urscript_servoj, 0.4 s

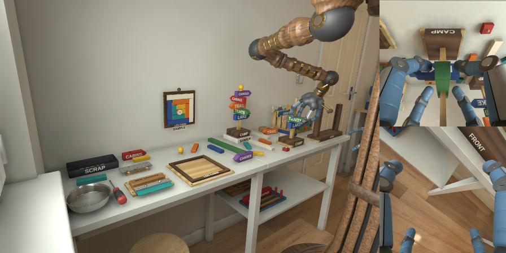R joints 60 -17 14 116 43 -92 14, 324 -542 819, 63 9 -77, 12 -99 -1, 195, tips 0 -110 179, 109 0 179, 0 109 179, -109 0 179. L joints -4 84 -114 113 54 -91 89, 489 -153 994, 46 10 -88, -74 59 -32, 65, tips 0 43 178, 42 0 179, 0 -42 178, -42 0 179. Torso joints 473. Base. Camera -489 990 1309, 89 -37 -26, -39 -92 1
servoj([1.0539, -0.2897, 0.2457, 2.0197, 0.7523, -1.6015, 0.2417]) # right
rq_move(0) # right
set_thumb([0.000, -0.110, 0.179]) # right
set_index([0.109, 0.000, 0.179]) # right
set_middle([0.000, 0.109, 0.179]) # right
set_ring([-0.109, 0.000, 0.179]) # right
servoj([-0.0651, 1.4713, -1.9827, 1.9797, 0.9475, -1.5844, 1.5584]) # left
rq_move(170) # left
set_thumb([0.000, 0.043, 0.178]) # left
set_index([0.042, 0.000, 0.179]) # left
set_middle([0.000, -0.042, 0.178]) # left
set_ring([-0.042, 0.000, 0.179]) # left
set_torso([0.473])
set_base([0.000, 0.000, 0.0000])

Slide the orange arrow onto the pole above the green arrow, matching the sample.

servoj([1.0541, -0.2903, 0.2458, 2.0241, 0.7526, -1.6042, 0.2440]) # right
servoj([-0.0481, 1.5179, -1.9260, 2.0861, 1.0081, -1.6466, 1.6019]) # left
set_index([0.043, 0.000, 0.179]) # left
set_ring([-0.043, 0.000, 0.179]) # left
set_torso([0.471])
set_base([0.000, 0.000, -0.0001])
